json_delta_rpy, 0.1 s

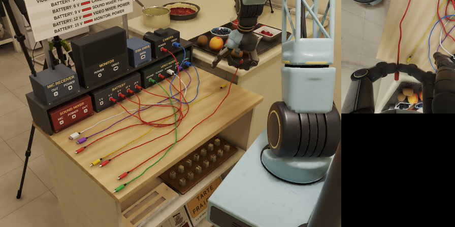R 448 -483 170, 10 -13 -99, 98 18 7, 0, tips 0 -13 158, 30 98 175, 0 8 160, -30 94 176. Camera -56 687 832, 48 -66 -59, -81 -59 0

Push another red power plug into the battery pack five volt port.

{"arm": {"position": {"x": 9.5, "y": 15.2, "z": 7.8}, "rotation": {"roll": 0.2, "pitch": 0.4, "yaw": 4.1}, "thumb": {"thumb_x": 0.0, "thumb_y": 1.6, "thumb_z": -1.0}, "index": {"index_x": 0.0, "index_y": -1.3, "index_z": 0.5}, "middle": {"middle_x": 0.0, "middle_y": -1.0, "middle_z": -1.0}}}
